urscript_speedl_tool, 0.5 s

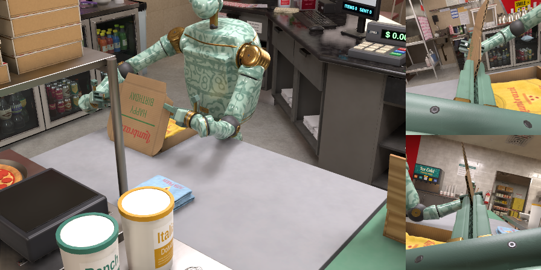R -389 773 2049, 74 -44 -52, -67 -41 -62, 2. L -152 759 1856, -74 -12 66, 57 40 71, 2. Base. Camera 1810, -1 43 90, 100 1 0

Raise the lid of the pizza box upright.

speedl(in_tool([-0.002, -0.034, -0.015, 0.18, 0.05, -0.18]), a=5) # right
rq_move(253) # right
speedl(in_tool([-0.008, 0.040, 0.004, -0.04, -0.01, 0.26]), a=5) # left
rq_move(254) # left
set_base([0.000, 0.000, 0.000])
